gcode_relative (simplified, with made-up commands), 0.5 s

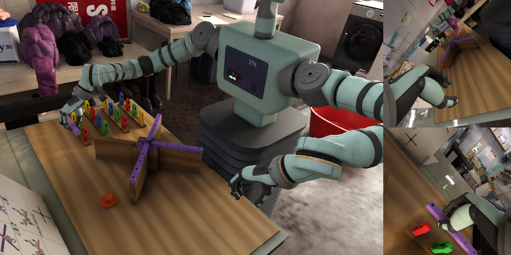R 584 -333 88, 0 -1 -100, 100 1 0, 11, tips 13 27 104, 18 51 105, 4 50 105. L 417 336 227, 0 0 -100, -34 94 0, 31, tips 12 -18 104, 18 -61 105, 4 -62 105. Base. Camera 831 577 703, -56 -62 -55, -78 62 9

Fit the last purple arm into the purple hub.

T1 G91 G1 X-50.3 Y84.3 Z58.6 A-1.6 B-0.5 C18.5 S0.0
